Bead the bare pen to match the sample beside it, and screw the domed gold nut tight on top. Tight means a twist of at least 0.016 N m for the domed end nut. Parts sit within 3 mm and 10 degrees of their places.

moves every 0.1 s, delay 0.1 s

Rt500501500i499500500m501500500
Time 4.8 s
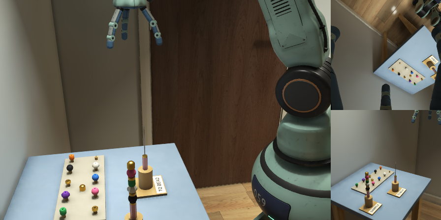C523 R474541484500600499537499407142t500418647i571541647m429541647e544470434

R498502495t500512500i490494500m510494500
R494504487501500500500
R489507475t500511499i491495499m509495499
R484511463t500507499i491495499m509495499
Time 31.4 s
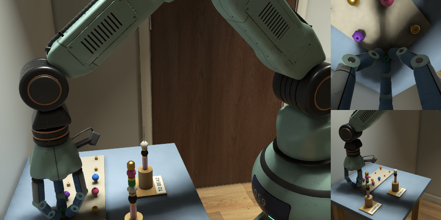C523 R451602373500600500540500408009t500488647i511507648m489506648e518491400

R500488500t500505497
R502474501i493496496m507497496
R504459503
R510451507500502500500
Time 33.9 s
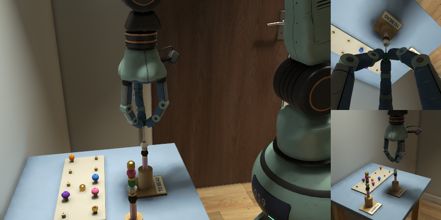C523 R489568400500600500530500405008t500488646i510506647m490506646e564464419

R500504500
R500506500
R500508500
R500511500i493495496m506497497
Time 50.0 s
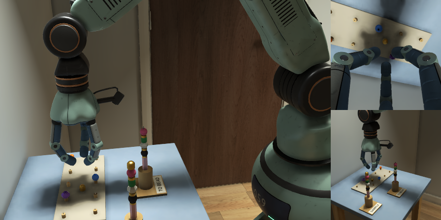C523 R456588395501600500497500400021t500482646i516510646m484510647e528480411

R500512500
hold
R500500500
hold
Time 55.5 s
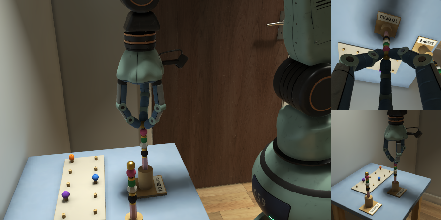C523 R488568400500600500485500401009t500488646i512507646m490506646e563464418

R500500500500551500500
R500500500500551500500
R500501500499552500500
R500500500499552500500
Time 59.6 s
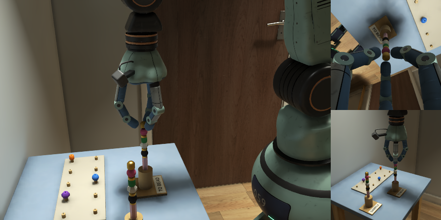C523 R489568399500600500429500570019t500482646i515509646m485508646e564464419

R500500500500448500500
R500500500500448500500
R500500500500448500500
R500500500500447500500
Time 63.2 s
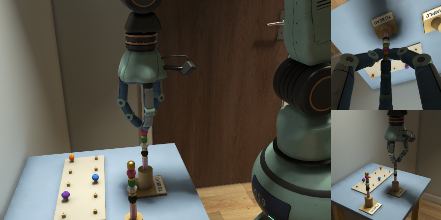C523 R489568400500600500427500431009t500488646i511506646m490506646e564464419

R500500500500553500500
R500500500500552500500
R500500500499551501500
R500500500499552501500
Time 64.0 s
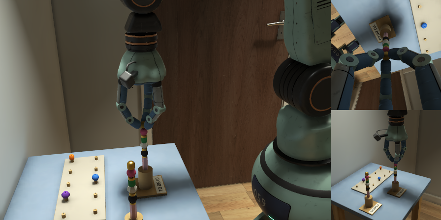C523 R489568400500600500432500574009t500488646i511506646m490506646e563464419

R500500500499552501500
R500500500500552501500
R500500500500552500500
R500500500500551500500
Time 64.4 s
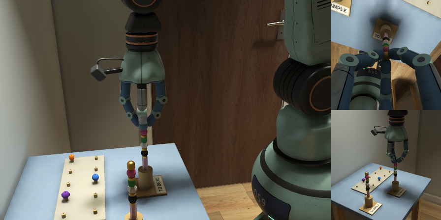C523 R489568400500600500506500600009t500488646i511506646m490506646e564464419

R500500500500552500500
R500500500500550500500
R500500500500541500500
R500500500500529501500t500504498i494496497m506496497
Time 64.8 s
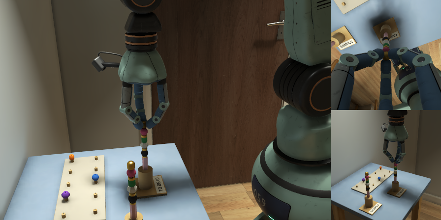C523 R489568400500600500574500567009t500488646i511506646m490506646e563464419

R500500500500516501500t500501499i498499499m502499499
Rt500499500i501501500m499501500
Rt500497500i503502500m497502500
Rt500496500i504502500m496502500
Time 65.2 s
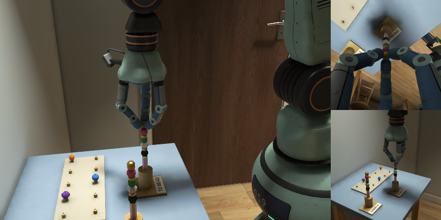C523 R489568400500600500590500544011t500487646i512507646m489506647e564464419

Ri503502500
Ri501501500
Rt500499500
R500500500500498500500t500499500i501500500
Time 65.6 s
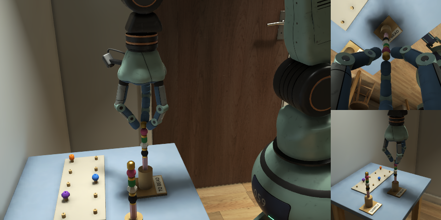C523 R489568400500600500590500544018t500483646i515509646m485508647e564464419

R500500500500489500500
R500500500500478500500
R500500500500464499500
R500500500500453499500
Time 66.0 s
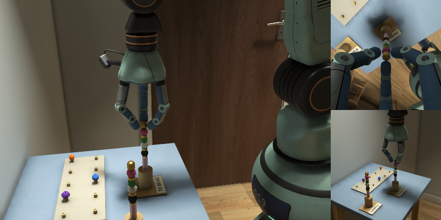C523 R489568400500600500581500559019t500482646i516509646m485508647e564464419

R500500500500449500500
R500500500500449500500
R500500500501448500500
R500500500501447500500
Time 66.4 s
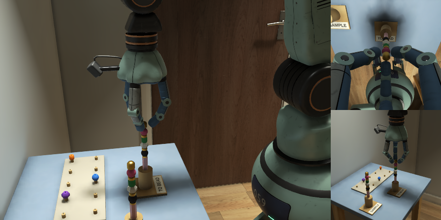C523 R489568400500600500520500598020t500482646i516509646m485508647e564464419

R500500500500447500500
R500500500500449499500
R500500500500448499500
R500500500500448500500
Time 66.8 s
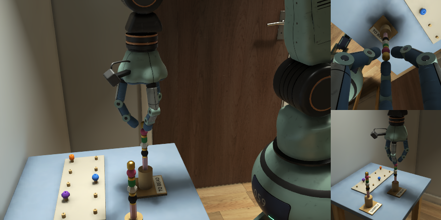C523 R489568400500600500444500583020t500482646i516509646m485508647e564464419

R500500500500448500500
R500500500501447500500
R500500500501447500500
R500500500500447499500
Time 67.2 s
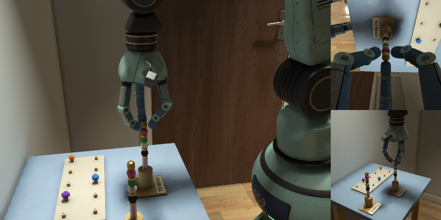C523 R489568400500600500402500518020t500482646i516509646m485508647e564464419

R500500500500448499500
R499500500500448500500
R500500500500448500500
R500500500501448500500
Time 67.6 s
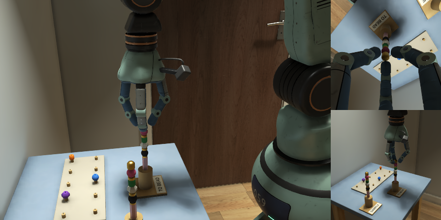C523 R489568400500600500418500442020t500482646i516509646m485508647e564464419

R500500500501448500500
R500500500500449500500
R500500500500448500500
R500500500501447500500
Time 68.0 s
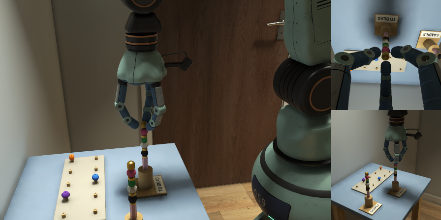C523 R489568400500600500483500401020t500482646i516509646m485508647e564464419

R500500500501447500500
R500500500501448499500
R500500500500449499500
R500500500500450500500t500505500i496498500m504498500
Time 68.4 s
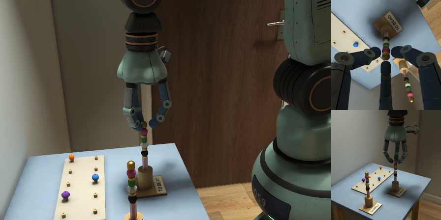C523 R489568400500600500560500420020t500482646i516509646m485508647e563464419

R500500500500459500500
R500500500500471500500i496498500m505497500
R500500500500484500500t500505500i496498500m505497500
Rt500505500i496498500m503499500
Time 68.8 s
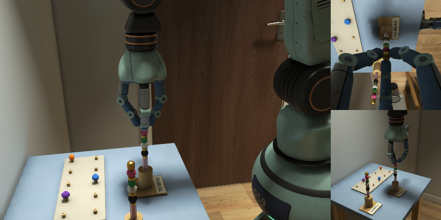C523 R489568400500600500595500469012t500487647i513507647m488507647e563464419

Rt500502499i497498498m504498498
Rt500505496i492496495m508495494
R500500500500502500500t500505496i491495494m509494494
R500500500500511500500i492496496m508495495
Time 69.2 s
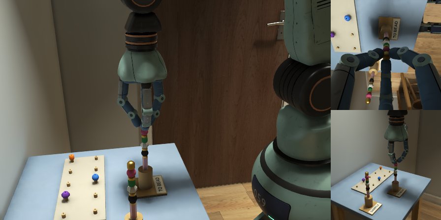C523 R489568400500600500596500473009t500488647i512507647m490506647e563464419

R500500500500523500500m508496496
R500500500500537500500
R500500500500547500500i493496496
R500500500500551501500
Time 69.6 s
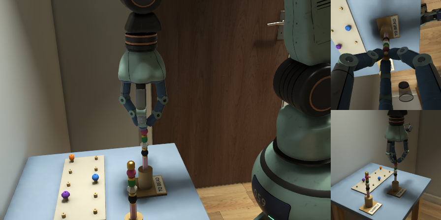C523 R489568400500600500582500443009t500488646i511506646m490505646e563464419

R500500500500553501500
R500500500500552500500
R500500500499552500500
R500500500499551500500
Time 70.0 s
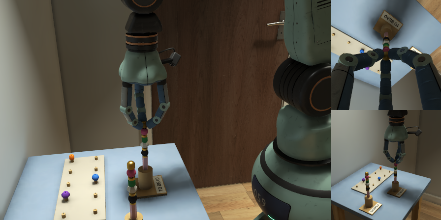C523 R489568400500600500517500401009t500488646i511506646m490505646e563464419

R500500500500552500500
R500500500500553500500
R500500500500553500500
R500500500499552500500
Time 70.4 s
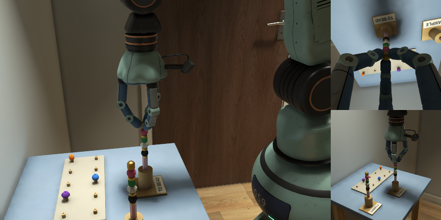C523 R489568400500600500443500418009t500488646i512506646m490505646e563464419

R500500500499553501500
R500500500500552501500
R500500500500551500500
R500500500500551500500
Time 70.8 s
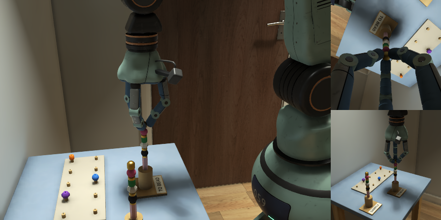C523 R489568400500600500401500485009t500488646i512506646m490505646e564464419

R500500500499552500500
R500500500499552500500
R500500500500553500500
R500500500500553501500
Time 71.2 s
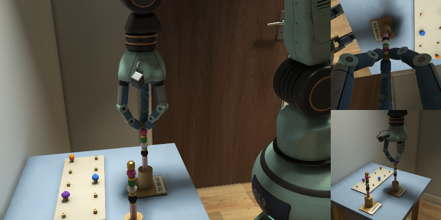C523 R489568400500600500419500559009t500488646i512506646m490505646e563464419

R500500500500552501500
R500500500500553500500
R500500500500551500500
R500500500500552501500
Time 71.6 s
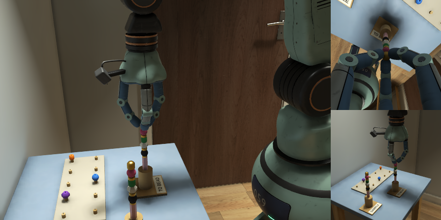C523 R489568400500600500486500599009t500488646i512506646m490505646e563464419

R500500500499551501500
R500500500499552500500
R500500500500551500500
R500500500500542500500
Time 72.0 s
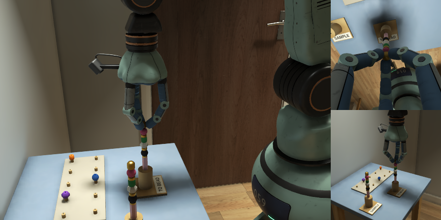C523 R489568400500600500560500580009t500488646i512506646m490505646e563464419

R500500500500529500500t500504498i495496497m506498497
R500500500500515500500t500501499i498499499m502499499
R500500500500504500500t500499500i501501500m499500500
Rt500497500i502502500m497501500
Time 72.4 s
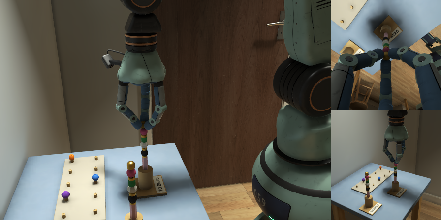C523 R489568400500600500590500544009t500488646i512506646m490506646e563464419

Rt500496500i503502500m497502500
Rt500497500
Ri501501500m497502500
Rt500499500
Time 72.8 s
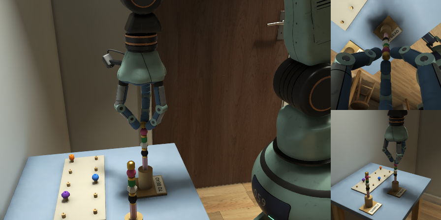C523 R489568400500600500590500544017t500483646i515508646m487508646e563464419

R500500500500498500500i500501500
R500500500500489500500
R500499500500478500500
R500499500500465500500i501500500
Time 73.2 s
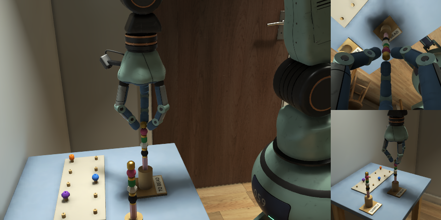C523 R489568400500600500584500554019t500483646i515509646m485509646e563464419

R500500500500453500500
R500500500500449500500
R500500500501448500500
R500500500501448500500
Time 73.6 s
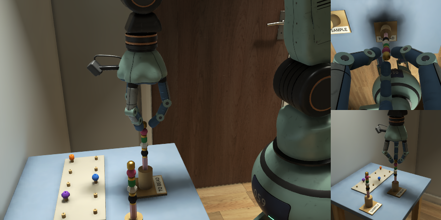C523 R489568400500600500529500596019t500483646i516509646m485509646e564464419

R500500500500448500500
R500500500500448499500
R500500500500449499500
R500500500500448500500
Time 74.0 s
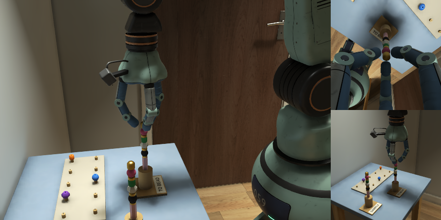C523 R489568400500600500453500588019t500483646i516509646m485509646e564464419

R500500500500448500500
R500500500501448500500
R500500500501448500500
R500500500500448499500
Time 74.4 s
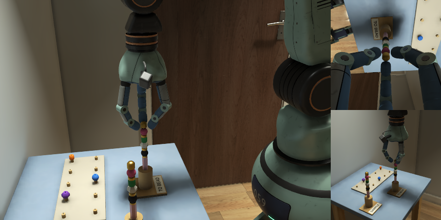C523 R489568400500600500404500528019t500483646i516509646m485509646e564464419

R500500500500448499500
R500500500500448500500
R500500500500448500500
R500500500501448500500
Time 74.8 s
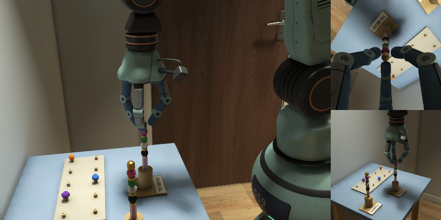C523 R489568400500600500413500451019t500483646i516509646m485509646e564464419

R500500500501447500500
R500500500500448500500
R500500500500448499500
R500500500501447500500
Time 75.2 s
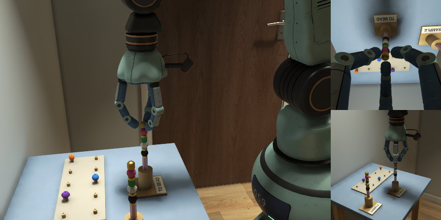C523 R489568400500600500473500404019t500483646i516509646m485509646e564464419

R500500500501447500500
R500500500501447500500
R500500500500448500500
R500500500500449499500
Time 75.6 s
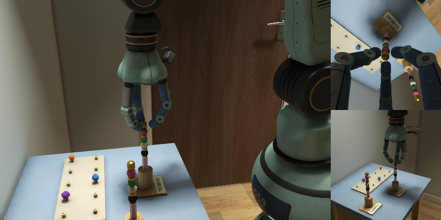C523 R489568400500600500551500414019t500483646i516509646m485509646e564464419

R500500500501450500500t500504500i496498500m504498500
R500500500500459500500
R500500500500470500500m504498500
R500500500500484500500t500504500i496498500m504497500
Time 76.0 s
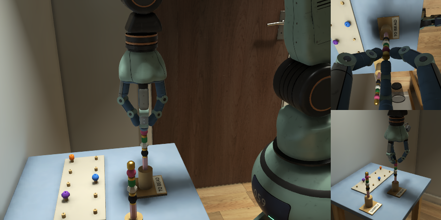C523 R489568400500600500593500464013t500486646i513507646m488507647e564464419

Rt500504500i496498500m504497500
R500500500t500500499i499499499m502499499
Rt500503498i495497497m506497496
R500500500500502500500t500505496i492495494m509495494
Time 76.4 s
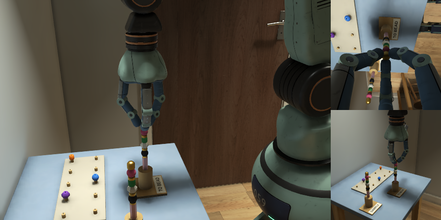C523 R489568400500600500596500473011t500487646i512507647m489506647e564464419

R500500500500511500500t500506497i492496495m508496495
R500500500500523500500i493496496
R500500500500536500500
R500500500500547500500
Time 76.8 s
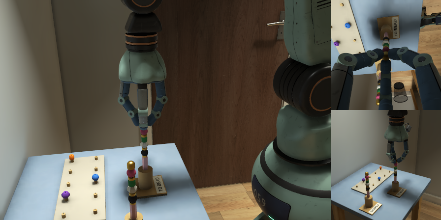C523 R489568400500600500586500450009t500487646i511506646m490506646e564464419

R500500500500551500500m507496497
R500500500500551500500
R500500500500553501500
R500500500500552501500
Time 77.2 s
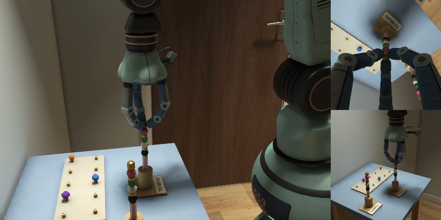C523 R489568400500600500527500404009t500487646i511506646m490506646e563464419

R500500500499551500500
R500500500499553500500
R500500500500552500500
R500500500500551500500
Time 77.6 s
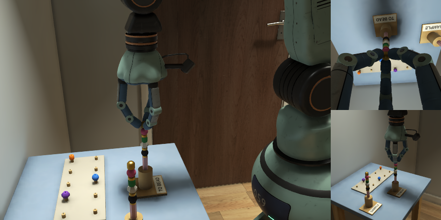C523 R489568400500600500450500413009t500487646i511506646m490506646e564464419

R500500500499553500500
R500500500499553501500
R500500500500553501500
R500500500500552500500
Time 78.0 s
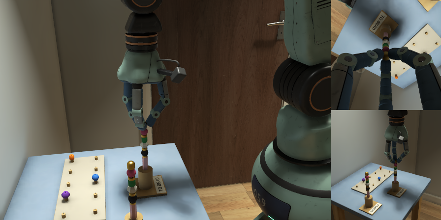C523 R489568400500600500403500475009t500487646i511506646m490506646e564464419

R500500500499551500500
R500500500499552500500
R500500500500552500500
R500500500500551500500
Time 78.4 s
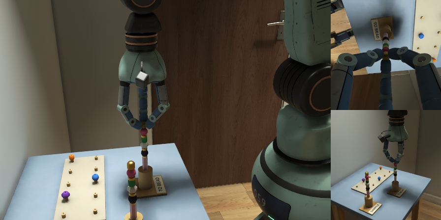C523 R489568400500600500414500552009t500487646i511506646m490506646e563464419

R500500500500552501500
R500500500500553501500
R500500500499552500500
R500500500499551500500
